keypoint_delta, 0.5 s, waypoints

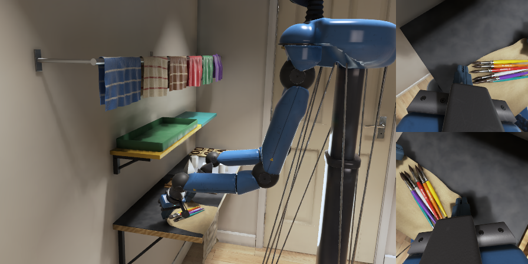R -39 676 1562, -53 83 -17, -38 -5 93, 2. L -128 670 1378, -32 83 46, 86 6 50, 2. Base. Camera 1468, 0 22 98, 100 -2 0

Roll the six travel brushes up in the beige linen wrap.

R483499513489493502490491492 L501498503483494501491493505
